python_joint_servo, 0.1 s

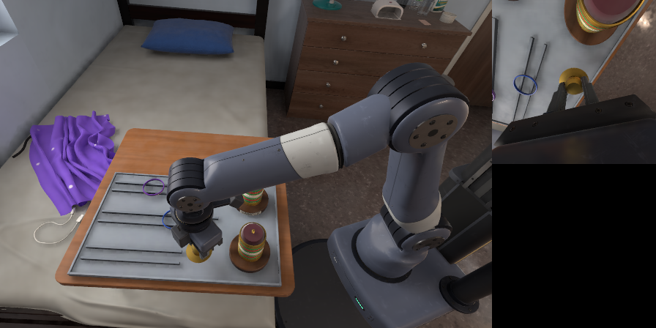R joints 12 35 74 0 70 -35, 541 -108 78, 0 -1 -100, -39 92 -1, 31. Torso joints 383. Base. Camera 566 165 644, -27 -62 -74, -94 33 7
arm.servo_j([0.218, 0.613, 1.300, -0.008, 1.225, -0.613])
arm.gripper.move(0.031)
torso.move(0.383)
base.move(0.000, 0.000, 0.000)

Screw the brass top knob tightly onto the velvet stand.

arm.servo_j([0.216, 0.522, 1.304, -0.010, 1.313, -0.917])
arm.gripper.move(0.024)
